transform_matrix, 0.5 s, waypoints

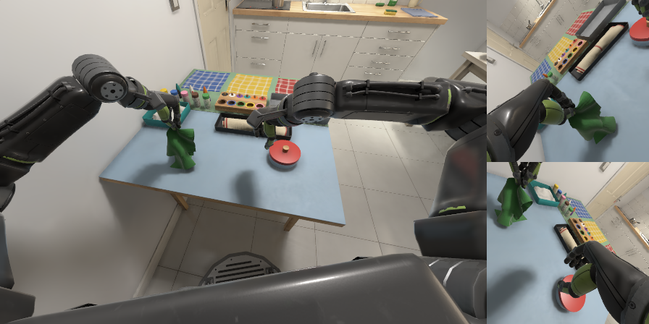R 441 -119 169, 4 2 -100, 96 27 5, 38, tips 15 20 124, 21 74 126, 4 73 125, -12 74 121, -28 76 109. L 534 150 176, 6 4 -100, -84 54 -3, 0, tips 18 -42 124, 22 -54 127, 8 -48 125, -12 -47 122, -28 -48 109. Base. Camera 97 -11 517, 60 -9 -79, -14 -99 0
right matrix: -0.275 0.961 0.043 0.441 0.961 0.274 0.019 -0.119 0.007 0.046 -0.999 0.169; gripper: 0.038; thumb: 0.015 0.020 0.124; index: 0.021 0.074 0.126; middle: 0.004 0.073 0.125; ring: -0.012 0.074 0.121; little: -0.028 0.076 0.109
left matrix: -0.534 -0.844 0.058 0.534 -0.843 0.536 0.039 0.150 -0.064 -0.028 -0.998 0.176; gripper: 0.000; thumb: 0.018 -0.042 0.124; index: 0.022 -0.054 0.127; middle: 0.008 -0.048 0.125; ring: -0.012 -0.047 0.122; little: -0.028 -0.048 0.109
base: 0.000 0.000 0.000

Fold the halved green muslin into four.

right matrix: -0.275 0.961 0.042 0.441 0.961 0.274 0.019 -0.120 0.006 0.046 -0.999 0.169; gripper: 0.039; thumb: 0.015 0.019 0.125; little: -0.028 0.075 0.109
left matrix: -0.493 -0.868 0.059 0.536 -0.867 0.496 0.047 0.151 -0.070 -0.028 -0.997 0.175; gripper: 0.001; thumb: 0.021 -0.080 0.103; index: 0.018 -0.028 0.114; middle: 0.005 -0.038 0.119; little: -0.028 -0.049 0.109
base: 0.001 0.000 0.000
